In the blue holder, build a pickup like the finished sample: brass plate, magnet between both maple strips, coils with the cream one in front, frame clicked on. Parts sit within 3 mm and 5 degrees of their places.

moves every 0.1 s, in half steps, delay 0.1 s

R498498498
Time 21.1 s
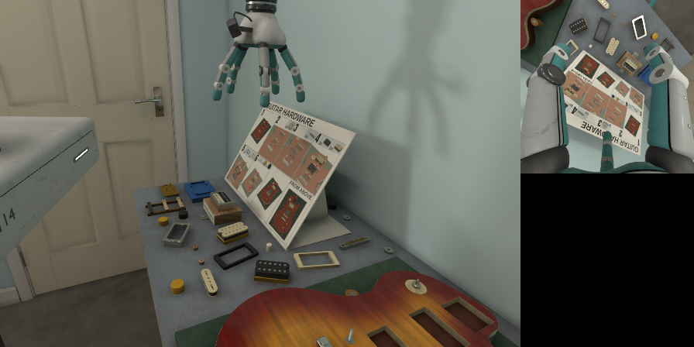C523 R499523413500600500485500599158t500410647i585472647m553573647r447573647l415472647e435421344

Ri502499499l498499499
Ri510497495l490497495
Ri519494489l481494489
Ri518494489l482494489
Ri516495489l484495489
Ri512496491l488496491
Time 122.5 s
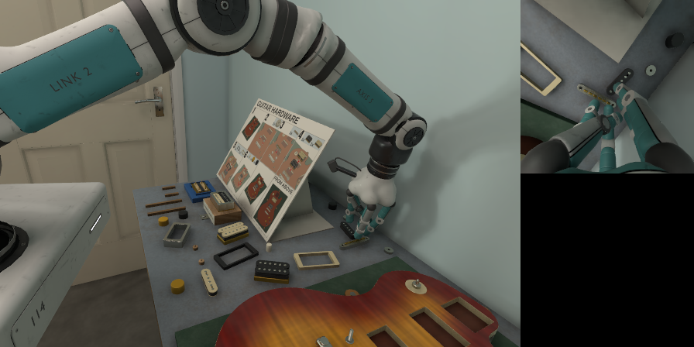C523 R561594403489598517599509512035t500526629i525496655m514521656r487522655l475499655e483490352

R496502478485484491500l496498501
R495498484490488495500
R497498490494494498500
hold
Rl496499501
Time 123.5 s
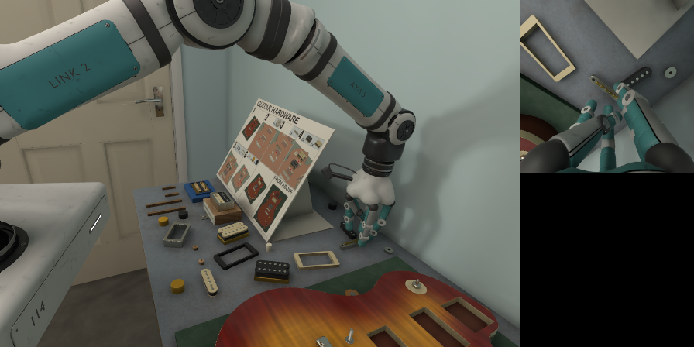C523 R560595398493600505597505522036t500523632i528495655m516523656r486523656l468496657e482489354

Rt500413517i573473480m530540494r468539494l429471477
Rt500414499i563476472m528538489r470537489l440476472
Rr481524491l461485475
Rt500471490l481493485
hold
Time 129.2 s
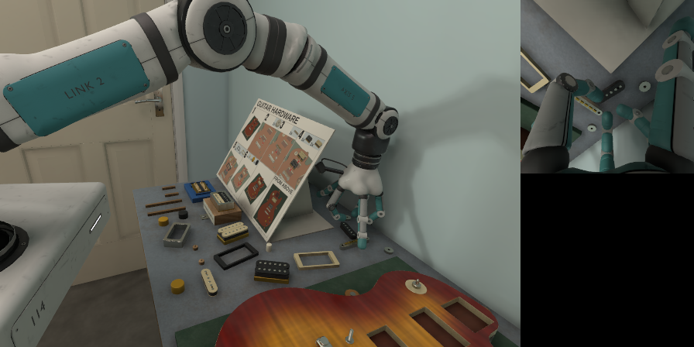C523 R560597412495600503597505524028t500478633i611464631m513518633r487518633l389464631e482496361

hold
hold
R502508500498500500500
R506518504498500502500
R504530504498500502500
R500534500
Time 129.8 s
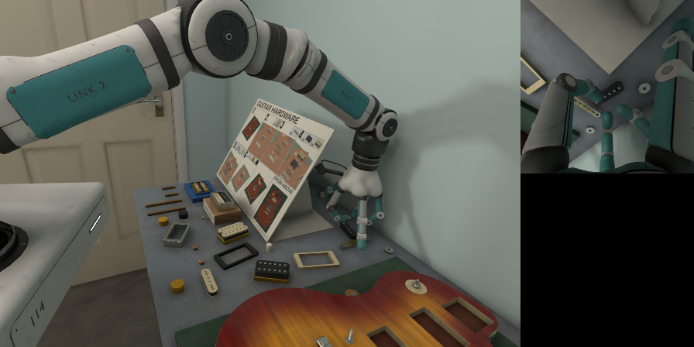C523 R560599413494600502597506524028t500478633i611464631m513518633r487518633l389464631e483499362

R498524498
R498510498
R498502498
R498502498
R498502498
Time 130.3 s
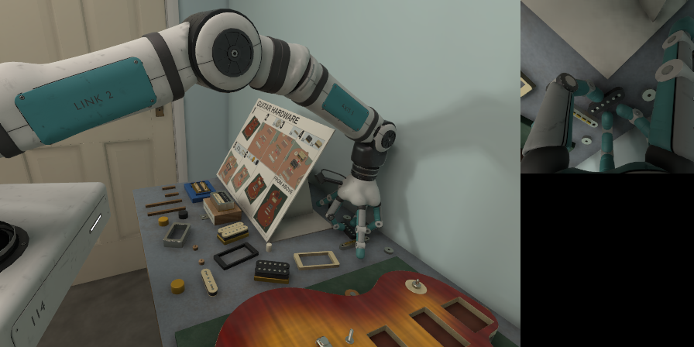C523 R560605413494600501597506523028t500478633i611464631m513518633r487518633l389464631e484502363

hold
Rt500502500i502499498m499499500r501498500
Rt500505500m497496500r503496500
Rt500505500r503496500
Rt500505500m497496500r503496500
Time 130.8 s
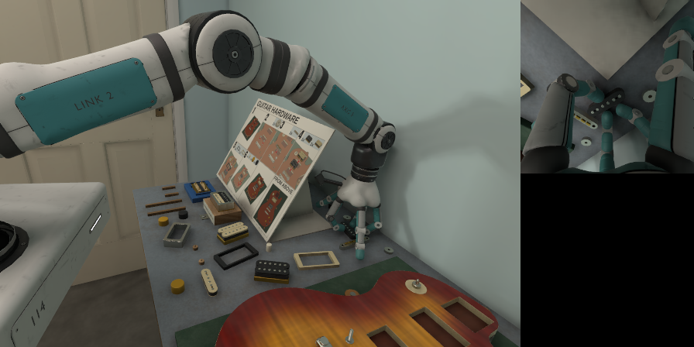C523 R560606413494600501597506523025t500480633i611464631m512517633r488516633l389464631e484503363

Rt500505500m497496500r503496500
Rt500500499m497496500r500499500
Rt500501499m500499499r501498499
Rt500502497i499500500m499498497r501497497l500501500
Rt500503499i498501502m500499498l502501502
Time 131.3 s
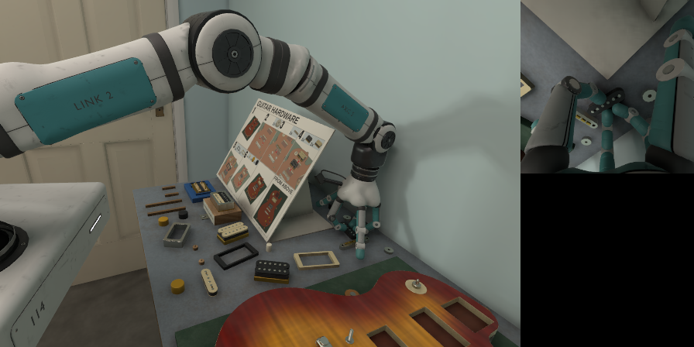C523 R560605413494600501597506523017t500483633i611464631m509513634r490513633l389464631e484503363

Ri498501502r501498498l503501502
Ri499500501l502500501
hold
Ri499500501l505501503
R498498498
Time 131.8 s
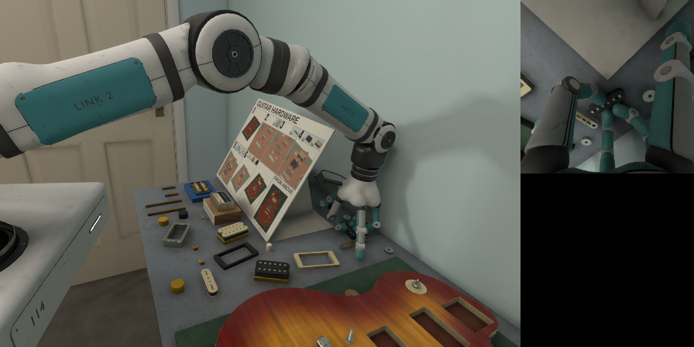C523 R560605413494600501597506523017t500484632i608465634m509514633r491514633l393465634e484503363

R498494498
R498488498
R498478496
R498468496
R496464494
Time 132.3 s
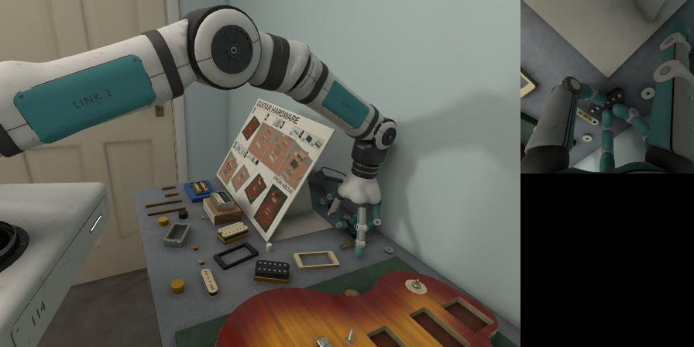C523 R560603413494600501597506523016t500484633i607465634m509513632r491513633l398466637e484501363

R495470494m500498499l501501501
R496480496
R498490498
hold
hold
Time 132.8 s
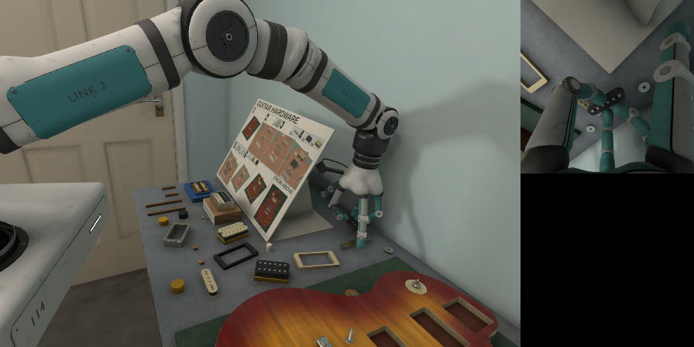C523 R560598412494600501597506523016t500484633i607465634m509513632r491513633l398467638e482498362

hold
R501496488500502500500
R506494476
R509490459500504500500
R509486445500508498500
R505482436500510498500
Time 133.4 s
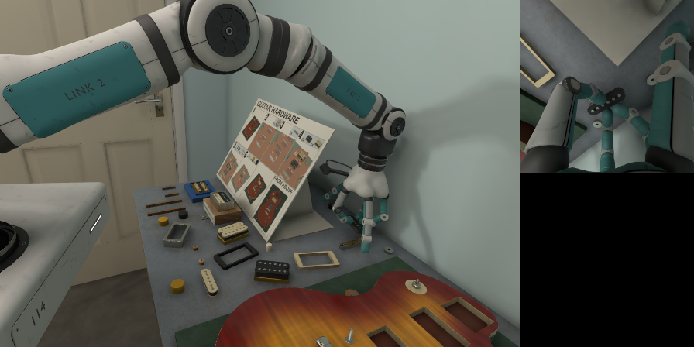C523 R562597406494600501598506521016t500484633i607465634m509513632r491513633l399467638e483496359

R499476436498512498500
R493472437498514498500
R483468438498516498500
R465464437496516498500t500502498r499498499
R447460434496518498500
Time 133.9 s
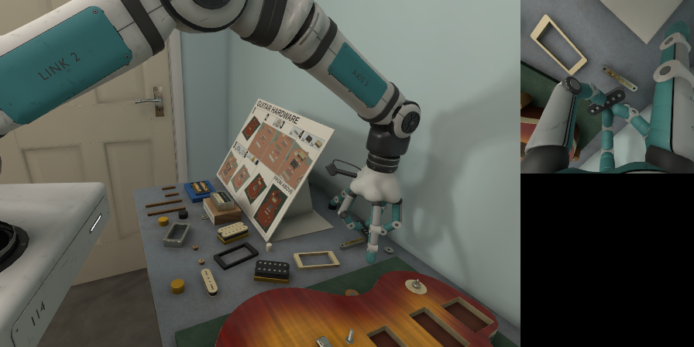C523 R560590390496600501600504508016t500484633i607465634m509513632r491513633l399467638e480484351

R425460430498516498500
R407466430500514498500
R393476435
R384484446
R379490464498492500500
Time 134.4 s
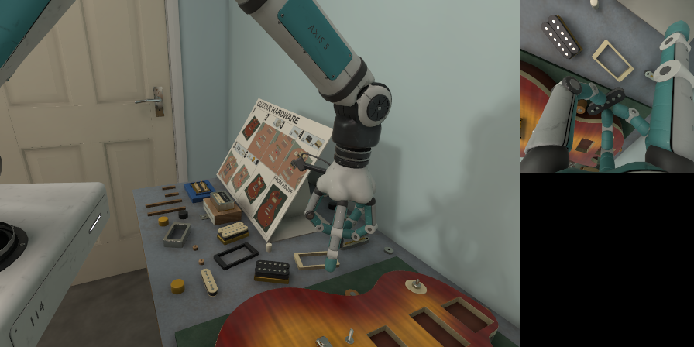C523 R537582372499600501600501497016t500484633i607465634m509513632r491513633l398467638e463463340

R375494484498484500500
R375496506500478502500
R379496526500476502500
R388498549500478502500
R396500570500480502500
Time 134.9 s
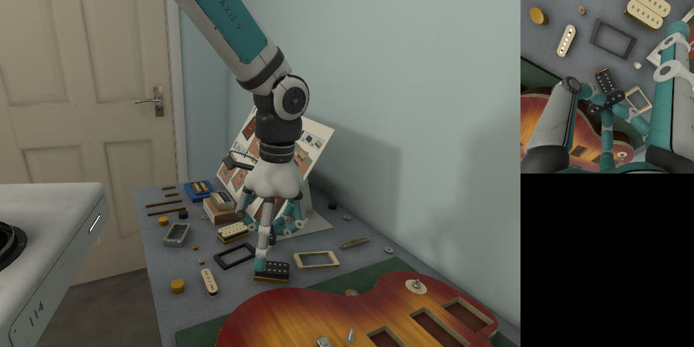C523 R505581373499600500599501514016t500484633i607465634m509513632r491513633l398467638e441451335

R407502585500482502500
R416502594500484502500
R426504600502486502500
R433504607502486502500
R443504614502486502500
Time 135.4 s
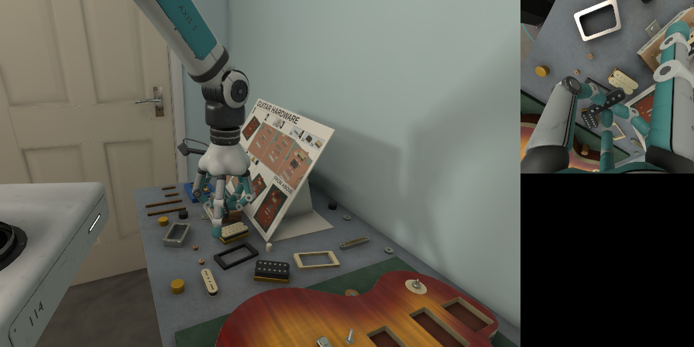C523 R482582397499600499596501529016t500484633i607465634m509513632r491513633l398467638e433450341

R450506618502484502500
R456508619502486502500
R460508621502488500500
R462510621502490500500
R462512619502492500500
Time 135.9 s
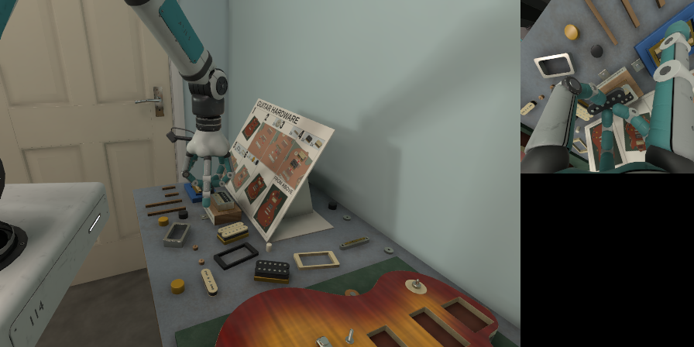C523 R469584429499600499591502541016t500484633i607465634m509513632r491513633l398467638e434456357

R469512610
R476512596
R484514577
R487516557
R489524539
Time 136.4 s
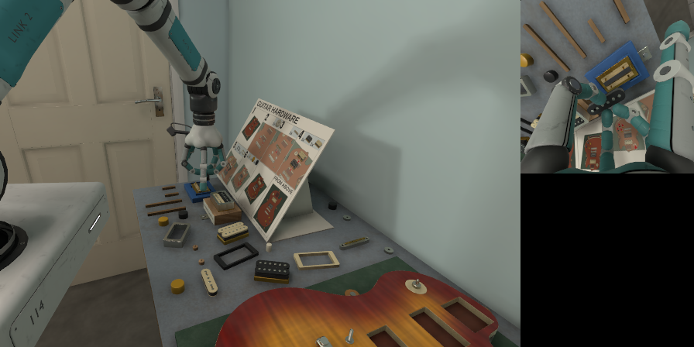C523 R463589455499600499590502543016t500484633i607465634m509513632r491513633l398467638e434467375

R490532525
R493530513
R496522506
R498510500
hold
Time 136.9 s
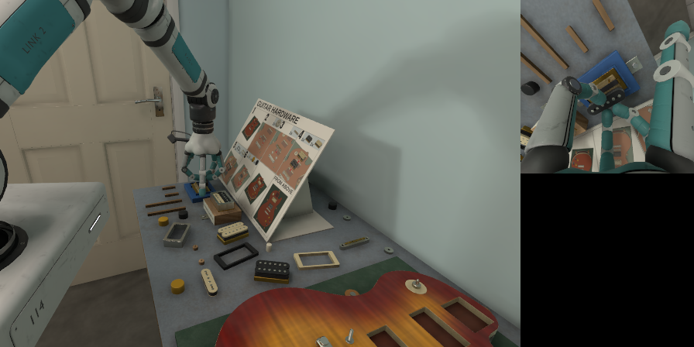C523 R461596460499600499590502543016t500484633i607465634m509513632r490513633l399467638e434474382

hold
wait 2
R500500498
R500502498500498500500
R500506498
R498508498
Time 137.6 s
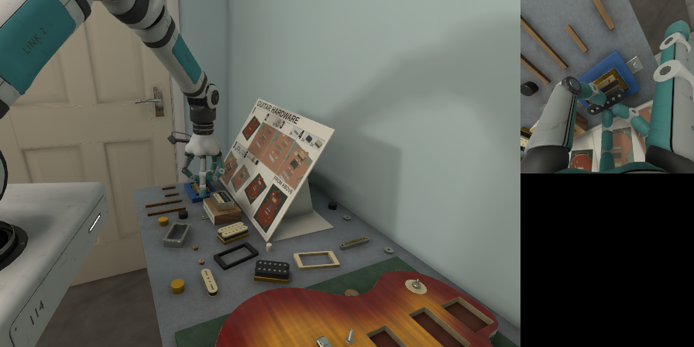C523 R461596460499600499590502543016t500484633i607465634m509513632r490513633l398467638e435474382

R498510498
R498510498
hold
R500500498
hold
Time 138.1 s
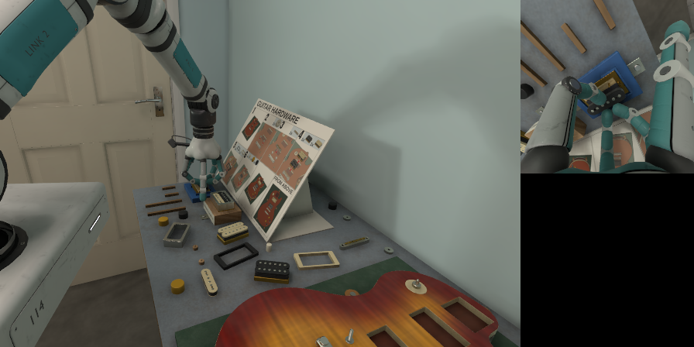C523 R461599460499600499590502544016t500484633i607465634m509513632r490513633l398467638e435475383

hold
hold
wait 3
R500500498
hold
hold
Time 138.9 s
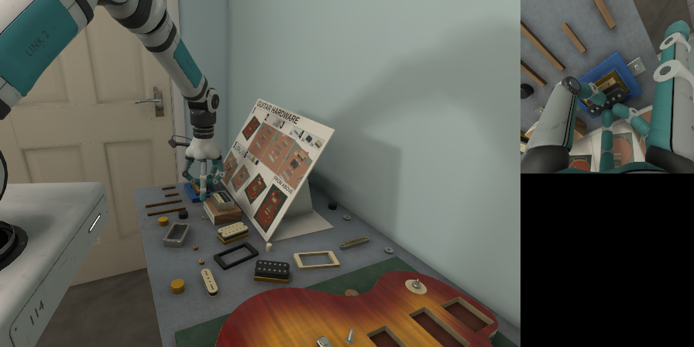C523 R461599460499600499590502544016t500484632i607465634m509513632r490513633l398467638e435476383

Rm501498499r500499500
Rt500501500m500499500
Rt500499500m500501500r500501500
Rm500501500r499501500
Rt500498500m501501500
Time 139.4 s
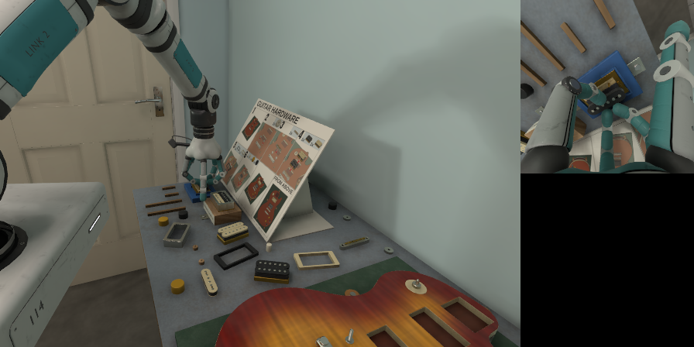C523 R461599460499600499590502544017t500484632i607465634m510513633r490513633l398467638e435476383

Rt500498500m501501500r499501500
Rt500497500m502502500r498502500
Rt500498500r499502500
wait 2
R498484496
R498470494t500499500m501501500r499501500
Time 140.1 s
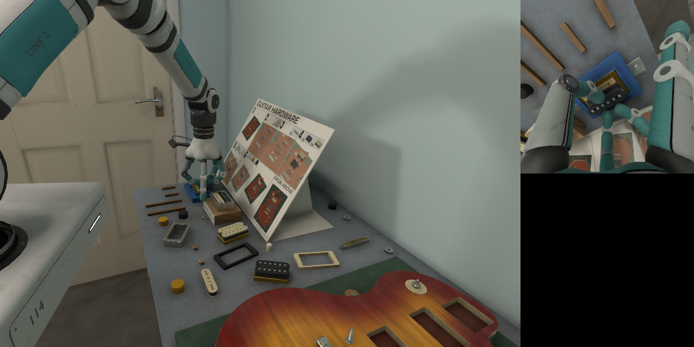C523 R461599460499600499590502544023t500480632i607465634m511516632r489516633l398467638e435476383

R504454480t500495500i502499498m503504500r497504500l495499497
R507450462500502502500t500492500i504499497m505507500r495507500l493497495
R511464433500506502500t500492500i504499496m505507500r495507500l492497494
R516484407500508502500i504499496l494498495
R521496387500510502500i503499497l496499496
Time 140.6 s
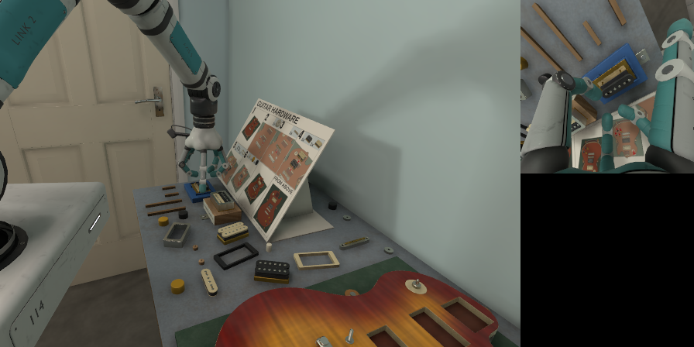C523 R463590452498600499591502542037t500473632i609464632m516521632r485521633l392465633e434468375

R524498378500514502500
R524498372498516502500l498499498
R524498372498518502500i501500499
R524498372498522502500
R522498371498524502500
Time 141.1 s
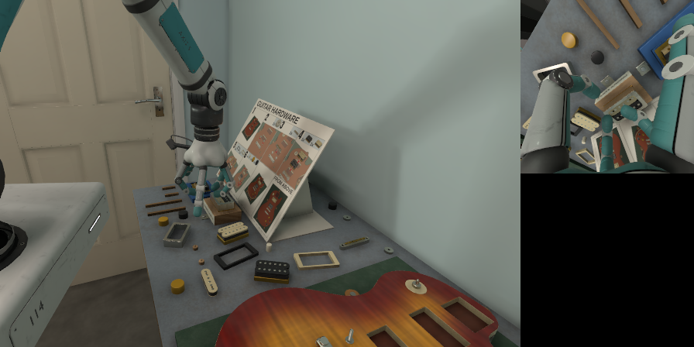C523 R469589420496600500595504530043t500471632i612463630m517524633r483524633l387463629e435456357

R522498371498522502500
R524498372498520502500
R524498372498518502500
R524498372498516502500
R524500378498512500500
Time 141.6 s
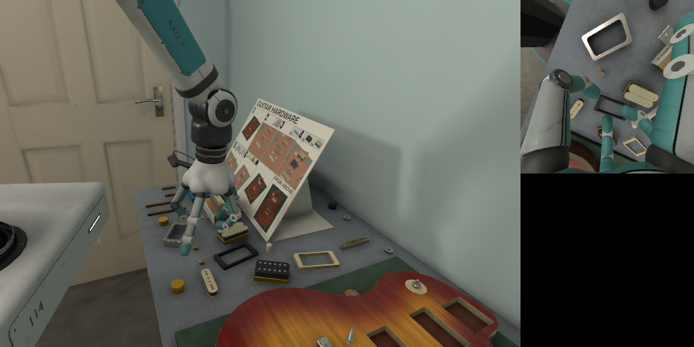C523 R476589386494600501599506510043t500471632i613463629m517524633r483524633l387463629e433449339

R521500389500510500500
R517506415498506500500
R511512443498504500500
R506510470498502500500
R503502486
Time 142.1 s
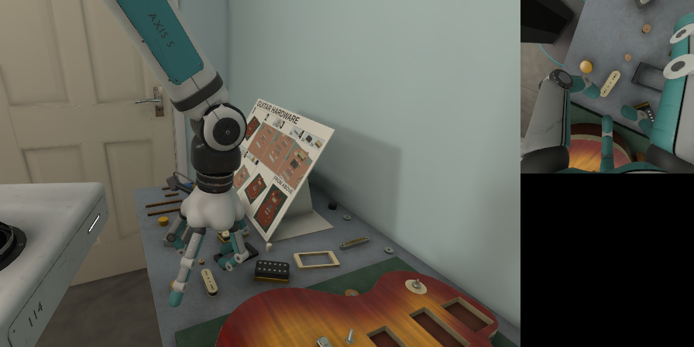C523 R481591361493600501600507502043t500471632i613463629m517524633r483524633l387463629e431447330

hold
hold
hold
hold
hold
R499508510
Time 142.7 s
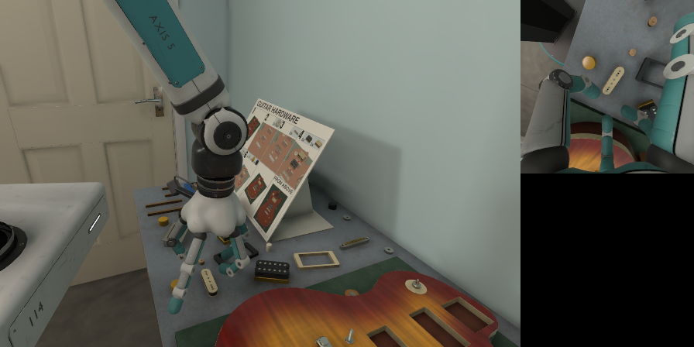C523 R481591359493600501600507502043t500471632i613463629m517524633r483524633l387463629e432447330

R500518520
R501536518498500500500
R499550510
R500552504
R500542500
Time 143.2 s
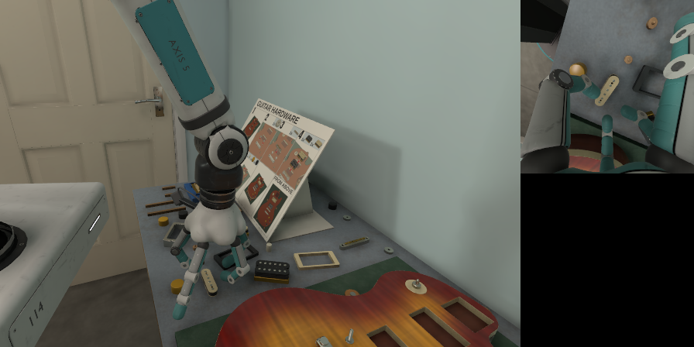C523 R481600363493600499600507502043t500471632i613463629m517524633r483524633l387463629e439450335

R498526498
R498512498
hold
R498500498
Rt500502500m499499500r501498500
Rt500506500m497496500r503496500
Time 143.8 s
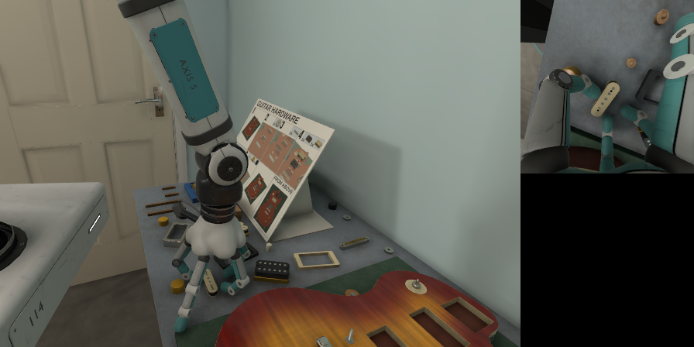C523 R481606363493600500600507502043t500471632i613463629m517524633r483524633l387463629e445453339

Rr503496500
Rt500505500m497496500r503496500
Rt500504500m497496500r503496500
Rt500504500m497496500r503496500
Rt500504500m497496500r503495500
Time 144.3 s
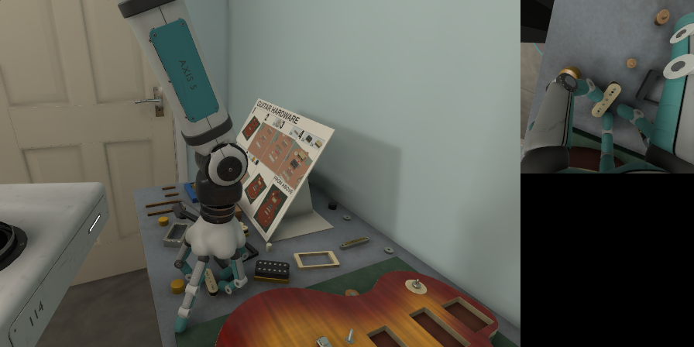C523 R481606363493600500600507502029t500478632i613463629m513519633r487518633l387463629e445453339

Rt500504500m497496500r503495500
Rt500499500m497496500r502498499
Rm497496500r500500499
Rm497496500
Rm497496500
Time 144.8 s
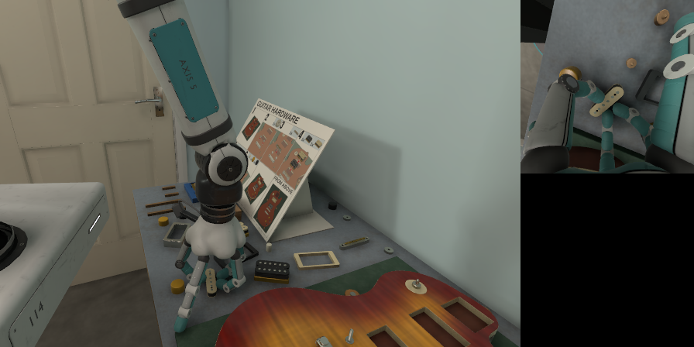C523 R481606363493600500600507502020t500480633i613463629m509513633r489515633l387463629e445453339

Rm497496500
Rm497496500
Rm497495499
Rm499499499
Rt500503499i497501503m499499498r501498499l503501503
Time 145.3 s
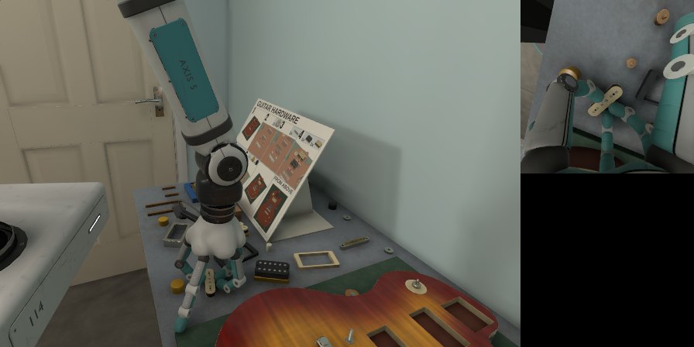C523 R481606363493600500600507502018t500479633i613463629m506508634r489516633l387463629e445453339

Ri496501504l505502505
Ri495502505l505502505
Ri494502505m500497498
Ri496501503l503501503
Rm499496498
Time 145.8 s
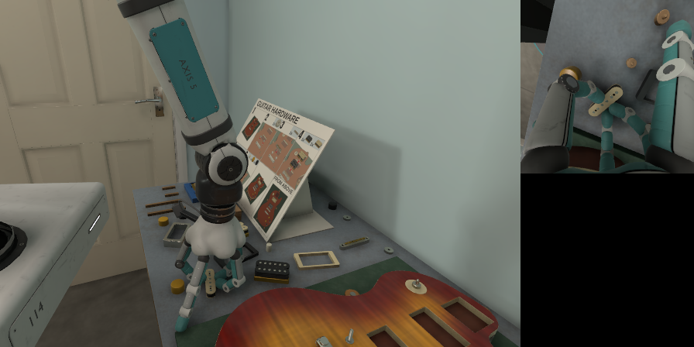C523 R481605363493600499600507502016t500480632i607465635m506509633r490514632l390464632e445453339

Ri497501502
Ri496501503l503501502
hold
hold
R498494498l506502504
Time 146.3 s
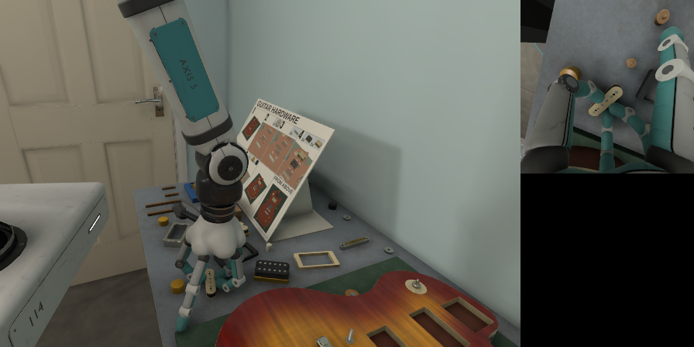C523 R481605363493600499600507501016t500480633i602467638m506509633r490514632l392465633e445453339

R498488498
R498478498
R500470498l503501502
R500468498
R498472498
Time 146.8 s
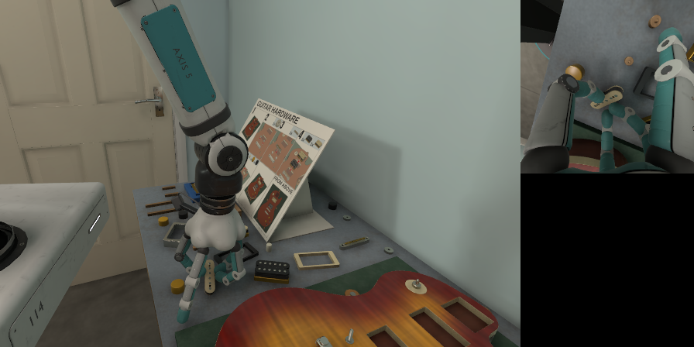C523 R481601363493600500600507502016t500480633i602467638m506509633r490514632l398467637e441451337

R498482498
R498490498
hold
hold
hold
R500498500500504498500
